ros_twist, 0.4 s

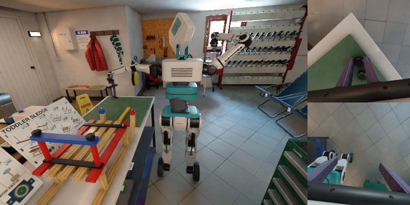R 321 -300 366, 0 0 -100, 0 -100 0, 128. L 233 777 24, 0 0 -100, 87 -49 0, 29. Base. Camera -1206 15 602, 90 18 -40, 17 -98 -4

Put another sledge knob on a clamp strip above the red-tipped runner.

right_twist: {linear: {x: 0.000, y: 0.000, z: 0.000}, angular: {x: 0.00, y: 0.00, z: 0.00}}
right_gripper: {position: 0.128}
left_twist: {linear: {x: -0.001, y: 0.000, z: 0.095}, angular: {x: 0.00, y: 0.00, z: 0.00}}
left_gripper: {position: 0.000}
cmd_vel: {linear: {x: 0.000, y: 0.000}, angular: {z: 0.000}}
